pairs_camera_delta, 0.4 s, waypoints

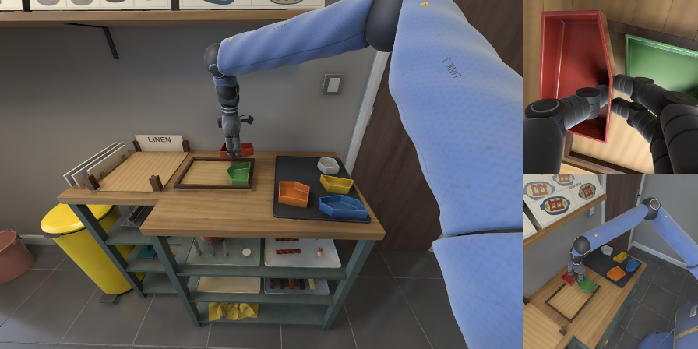R -117 -98 819, -1 73 69, 13 68 -72, 0, tips 0 -10 176, 15 11 177, -15 10 178. Base. Head -11 34. Camera 479, 0 -83 -56

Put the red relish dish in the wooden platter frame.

position x=-139 y=+14 z=-11 rotation rx=+0.0 ry=-1.0 rz=-0.3 thumb thumb_x=+0 thumb_y=+24 thumb_z=-13 index index_x=+0 index_y=-19 index_z=-9 middle middle_x=+0 middle_y=-19 middle_z=-9 | base forward=+0 left=+0 turn_left=+0.0
